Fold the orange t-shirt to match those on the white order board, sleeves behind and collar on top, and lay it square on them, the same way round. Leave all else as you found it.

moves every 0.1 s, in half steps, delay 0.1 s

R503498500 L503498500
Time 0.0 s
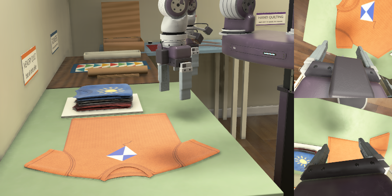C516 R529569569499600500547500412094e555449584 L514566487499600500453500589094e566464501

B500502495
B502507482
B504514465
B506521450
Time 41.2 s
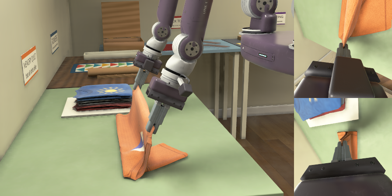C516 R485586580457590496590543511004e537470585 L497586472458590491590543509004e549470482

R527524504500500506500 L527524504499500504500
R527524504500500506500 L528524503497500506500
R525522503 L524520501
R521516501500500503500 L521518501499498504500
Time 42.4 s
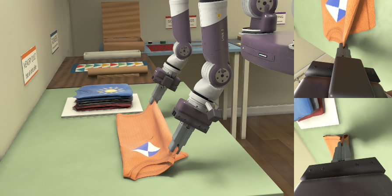C516 R500602582449586496585551511004e534483585 L513602473450586489585551509004e545483481

R527520504500502506500 L528520503
R527518504500500506500 L525516503499500504500
R524514504501500504500 L525514503499500504500
R521512504501500504500 L523512503499500504500
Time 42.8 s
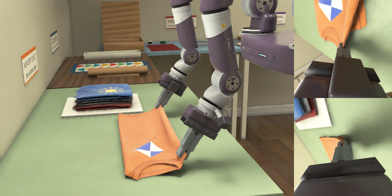C516 R504606583446584496584554510004e533488585 L517606474447584488584554508004e545488480

R520510503500500506500 L521512501499500504500
R520508503 L518510501
R517508503500500503500 L516506501499500504500
R514506503500500503500 L514504503
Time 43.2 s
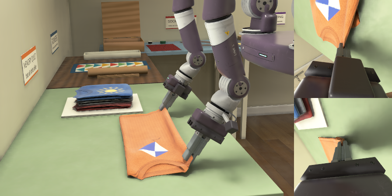C516 R509609583444583496582556511004e533492585 L522609474445583487583556507004e544492479

R511504503 L513504501
Re552498501
hold
hold
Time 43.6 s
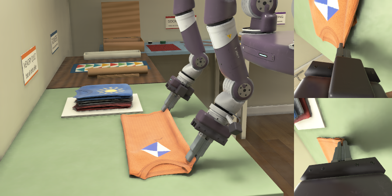C516 R510610584443582496582557511004e533494585 L523610475444582487582557507004e544494479

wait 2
R506498500 L504500501499498501500
R507500499500500503500 L507502504
R507500499 L507500504
R506500500500500500514 L506498503500500500514
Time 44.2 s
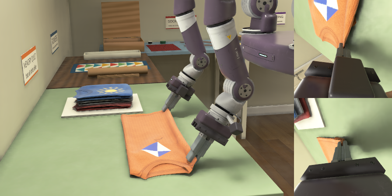C516 R511610583442582496581558511004e533495585 L524610475444582486582557508004e544495480

R506498500500500500512 L504498501500500500512
R503498500500500500497
hold
R501498499500500500511 L501498501501500501510
